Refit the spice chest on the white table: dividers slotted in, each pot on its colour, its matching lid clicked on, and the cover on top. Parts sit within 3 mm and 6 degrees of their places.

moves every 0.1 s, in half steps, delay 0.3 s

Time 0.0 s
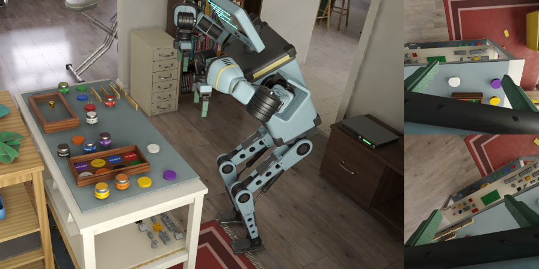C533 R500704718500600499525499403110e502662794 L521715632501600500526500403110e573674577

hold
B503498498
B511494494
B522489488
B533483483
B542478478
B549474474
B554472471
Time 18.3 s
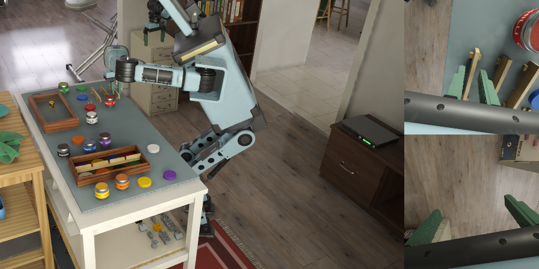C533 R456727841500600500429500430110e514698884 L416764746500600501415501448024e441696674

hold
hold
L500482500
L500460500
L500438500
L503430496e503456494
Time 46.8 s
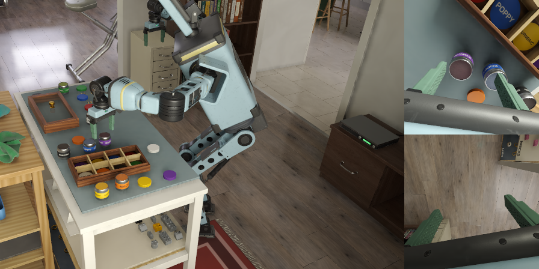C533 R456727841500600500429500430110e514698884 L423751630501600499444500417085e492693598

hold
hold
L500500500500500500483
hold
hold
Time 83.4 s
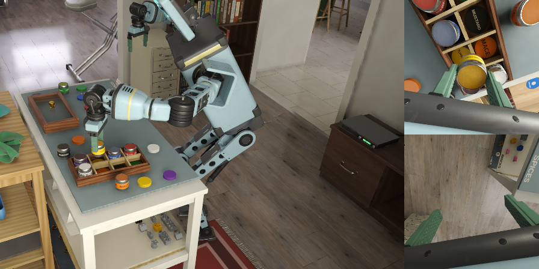C533 R436727817500600500442500419110e486698868 L425742592501600500488500401049e501690587

hold
hold
hold
L500516500
L500534500
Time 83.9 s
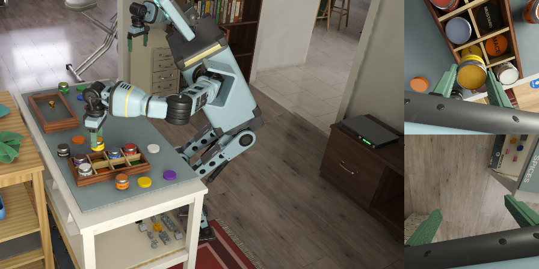C533 R436727817500600500442500419110e486698868 L424742596501600500488500401049e500690587

L501550498
L500556500
L500550500
L498538499
L498524499
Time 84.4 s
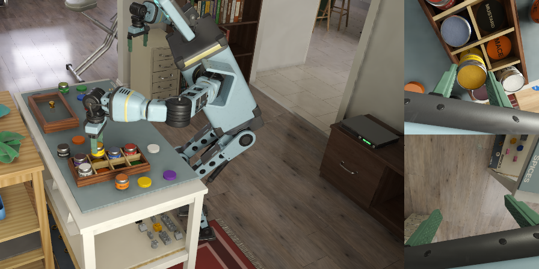C533 R436727817500600500442500419110e486698868 L424752596501600500488500401049e500694587

L500516500500500500513
L500508500
hold
hold
hold
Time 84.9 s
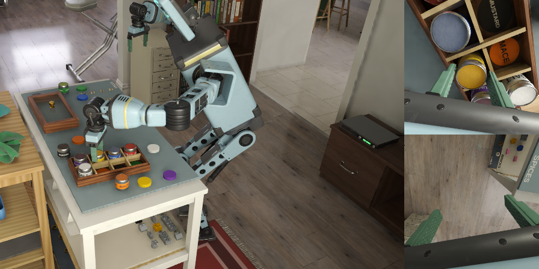C533 R436727817500600500442500419110e486698868 L424758596501600500488500401062e499696587

hold
L500488500
L502474501
L502454501e500480500
L500442500e497476501
L500448500e499482502
L500466500e499488502
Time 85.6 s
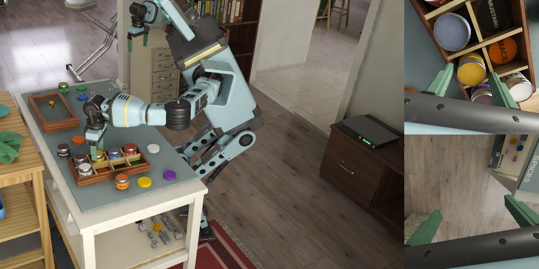C533 R436727817500600500442500419110e486698868 L424753596501600500488500401062e500694587

L500484500
hold
hold
B500500501
B500503508
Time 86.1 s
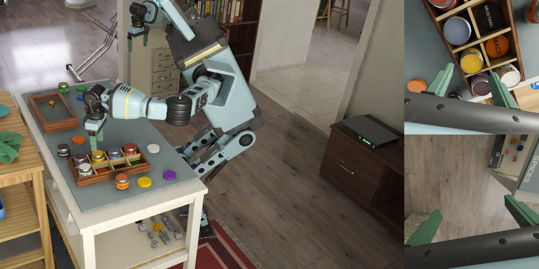C533 R436727817500600500442500419110e486698868 L424745596501600500488500401062e500691587

B500507522
B500512539
B500517553
B500520562
B500521568
B500522570
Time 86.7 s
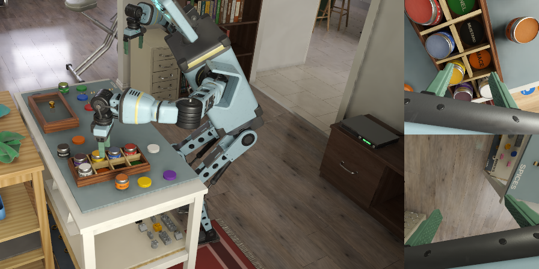C533 R428727801500600500451500413110e472698858 L439745580501600500498500400062e516691579

B500521567
B500519560
B500515550
B500511536
B500506520
